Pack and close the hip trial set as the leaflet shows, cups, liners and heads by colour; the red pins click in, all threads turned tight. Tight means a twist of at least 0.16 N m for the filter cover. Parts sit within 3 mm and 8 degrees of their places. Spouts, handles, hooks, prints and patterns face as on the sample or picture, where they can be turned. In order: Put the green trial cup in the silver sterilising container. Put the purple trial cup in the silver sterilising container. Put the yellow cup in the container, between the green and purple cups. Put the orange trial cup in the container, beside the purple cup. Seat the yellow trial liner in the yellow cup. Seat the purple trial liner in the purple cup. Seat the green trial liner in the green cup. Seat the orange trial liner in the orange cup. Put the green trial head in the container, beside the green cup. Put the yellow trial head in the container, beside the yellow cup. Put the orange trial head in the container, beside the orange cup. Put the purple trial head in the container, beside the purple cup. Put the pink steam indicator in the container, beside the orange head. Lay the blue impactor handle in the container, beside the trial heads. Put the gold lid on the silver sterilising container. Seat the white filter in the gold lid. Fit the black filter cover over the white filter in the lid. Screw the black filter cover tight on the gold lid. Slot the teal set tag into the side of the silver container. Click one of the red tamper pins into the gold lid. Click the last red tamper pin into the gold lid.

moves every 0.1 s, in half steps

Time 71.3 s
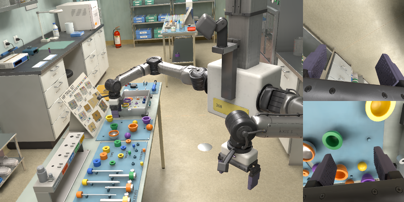C524 R432696639500600500509500600072e494641695 L555653432500600500437500577094e635618442

R490506387
R489508392
R492512401
R494516418
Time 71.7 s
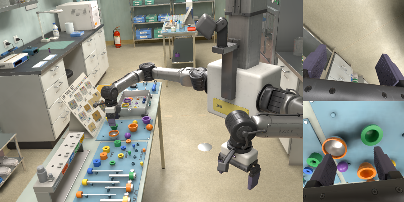C524 R430698617500600500509500600072e482646683 L555653432500600500437500577094e635618442

R495518435
R496518453e476506466
R498514470
R497508485
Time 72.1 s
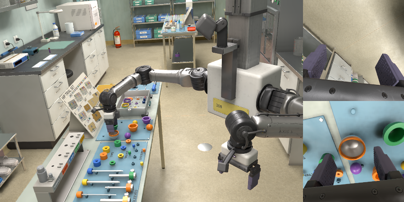C524 R429701608500600500509500600072e477648675 L555653432500600500437500577094e635618442

R499504494
hold
hold
R502514501
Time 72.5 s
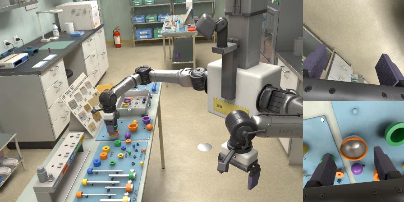C524 R429701608500600500509500600072e476649675 L555653432500600500437500577094e635618442

R503528500
R504536501
R503534500
R500528500
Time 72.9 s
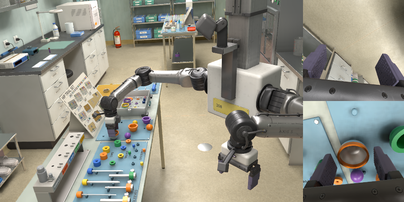C524 R430708608500600500509500600072e476650674 L555653432500600500437500577094e635618442

R500518500
R500508500
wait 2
R500500500500500500475
hold
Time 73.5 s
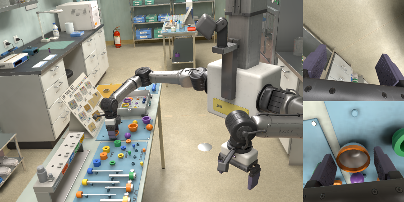C524 R430710608500600500509500600072e476651674 L555653432500600500437500577094e635618442

R500502500
hold
hold
hold
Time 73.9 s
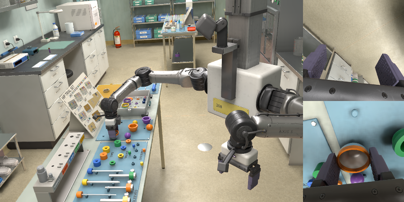C524 R430710608500600500509500600057e476651674 L555653432500600500437500577094e635618442

hold
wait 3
R499478502
R499456507
R501434531
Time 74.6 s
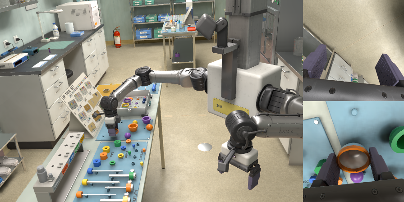C524 R430706608500600500509500600057e477650675 L555653432500600500437500577094e635618442

R505428558
R508438586
R509456604
R509476614
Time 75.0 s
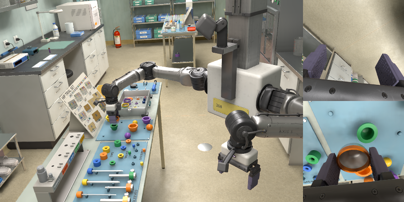C524 R431695621500600500509500600057e485644686 L555653432500600500437500577094e635618442

R510488616
R510494616
R509498617
R511500618e561486549
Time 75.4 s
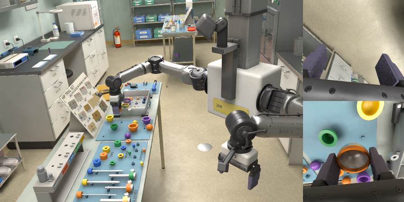C524 R433692648500600500509500600057e498639698 L555653432500600500437500577094e635618442

R511500618e559490542
R510498616e558484536
R509500617e550484530
R509498617
